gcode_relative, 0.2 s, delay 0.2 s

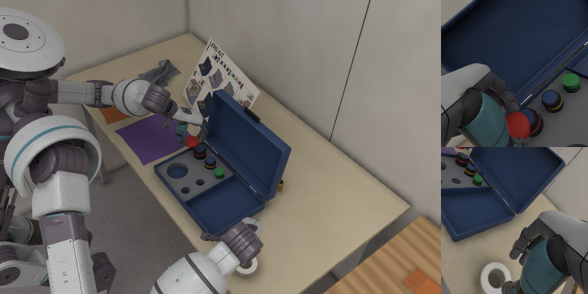R 413 -595 136, -1 1 -100, 90 43 0, 40, tips 21 28 153, 30 88 154, 6 88 155. L 589 -104 113, 2 0 -100, -95 30 -2, 47, tips 21 -22 153, 30 -88 154, 6 -90 154. Base. Camera -86 -1047 1263, 46 53 -72, 77 -64 2

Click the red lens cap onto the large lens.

T1 G91 G1 X0.0 Y0.0 Z0.0 A0.0 B0.0 C0.0 S39.7
T2 G91 G1 X7.1 Y-3.3 Z-7.2 A0.0 B0.0 C0.0 S31.9
